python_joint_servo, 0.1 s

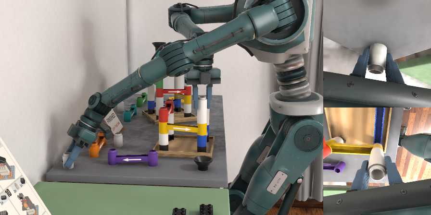R joints 88 -7 -105 105 -96 76 8, 260 101 176, 0 -1 -100, -97 -25 0, 31. L joints 67 12 -107 32 -122 44 -105, 676 254 20, 47 27 -84, -49 87 1, 31. Torso joints 418. Base. Camera 222 1526 486, 12 -97 -22, -99 -12 -1
right.servo_j([1.540, -0.119, -1.834, 1.838, -1.668, 1.335, 0.144])
right.gripper.move(0.031)
left.servo_j([1.166, 0.208, -1.868, 0.554, -2.122, 0.767, -1.833])
left.gripper.move(0.031)
torso.move(0.418)
base.move(0.000, 0.000, 0.000)

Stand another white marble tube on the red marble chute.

right.servo_j([1.539, -0.119, -1.836, 1.837, -1.670, 1.333, 0.144])
right.gripper.move(0.045)
left.gripper.move(0.000)
